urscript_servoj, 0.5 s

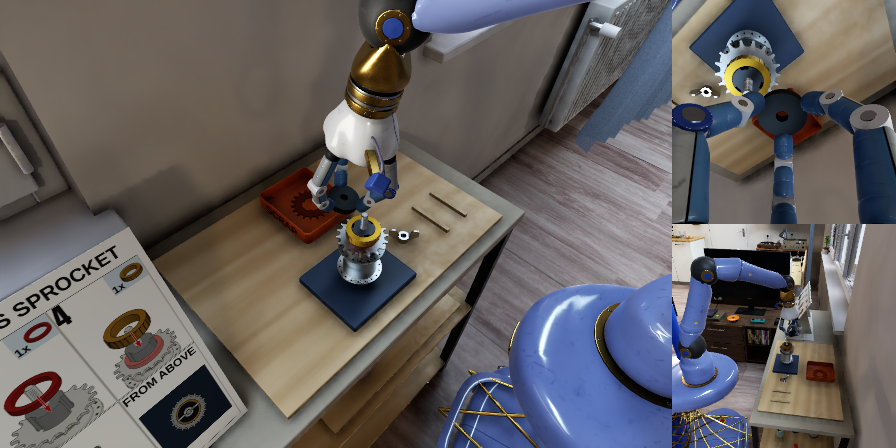R joints 16 14 33 100 -9 59 11, 512 98 210, 16 4 -99, 98 14 16, 37, tips 0 -27 147, 22 12 147, -24 13 146. Torso joints 405. Camera 311 477 635, 32 -58 -75, -86 -51 2
servoj([0.2782, 0.2525, 0.5749, 1.7383, -0.1580, 1.0291, 0.1936])
rq_move(189)
set_thumb([0.000, -0.027, 0.147])
set_index([0.022, 0.012, 0.147])
set_middle([-0.024, 0.013, 0.146])
set_torso([0.405])

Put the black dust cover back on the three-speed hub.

servoj([0.2968, 0.3004, 0.5906, 1.7203, -0.1700, 1.1736, -0.0044])
rq_move(216)
set_thumb([0.000, -0.016, 0.143])
set_index([0.012, 0.004, 0.142])
set_middle([-0.014, 0.006, 0.142])
